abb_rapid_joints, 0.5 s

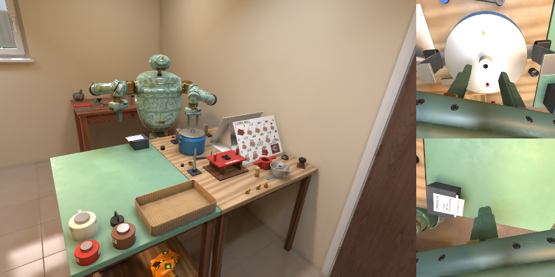R joints 108 53 -85 86 -131 128 -53, 539 -340 267, -1 0 -100, 65 -76 -1, 0. L joints 89 27 -67 86 129 -137 -78, 554 147 210, 2 1 -100, -7 -100 -1, 48. Torso joints 281. Base. Camera 2074 -362 782, -85 36 -39, 36 93 6
T_ROB_R: MoveAbsJ [108.2,52.7,-85.0,85.9,-131.4,128.4,-52.6], vmax, fine, tool0;
T_ROB_R: g_MoveTo 0.0;
T_ROB_L: MoveAbsJ [89.2,26.6,-66.8,85.7,128.9,-136.5,-77.7], vmax, fine, tool0;
T_ROB_L: g_MoveTo 48.4;
Set_torso [281.2];
Set_base [0.0,0.0,0.0];

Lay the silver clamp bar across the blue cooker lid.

T_ROB_L: MoveAbsJ [91.9,26.5,-67.8,85.0,131.9,-137.5,-76.7], vmax, fine, tool0;
